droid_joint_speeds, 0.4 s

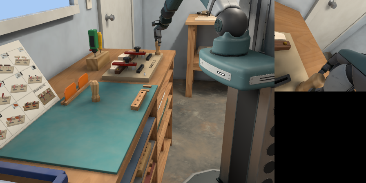R joints 89 53 75 13 0, 94 -725 902, 0 -4 -100, 1 -100 4, 20, tips 16 24 125, 14 76 126, 6 44 72. Torso joints 635. Base. Camera 671 858 1284, -24 -89 -39, -96 27 -3

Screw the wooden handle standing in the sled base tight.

[0.00, 0.00, 0.00, 0.00, 0.00, 0.94, -0.043, 0.031, -0.001, 0.041, -0.029, 0.000, 0.000, 0.000, 0.000, 0.000, 0.000, 0.000, 0.000]
